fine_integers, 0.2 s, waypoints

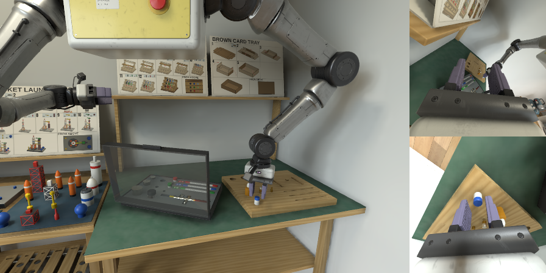R 128 -343 69, 0 0 -100, 34 94 0, 30. L 255 250 391, 47 -88 0, -76 -41 50, 47. Base. Camera -562 -199 422, 97 7 -22, 7 -100 2
12769,-34295,6934,5460,30914,25,3001,25498,24989,39054,16371,-4659,11855,4673,0,0,0

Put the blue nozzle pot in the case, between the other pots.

12746,-34278,5386,5431,30912,19,3001,25487,24977,39066,16371,-4661,11853,4673,7,-4,-1
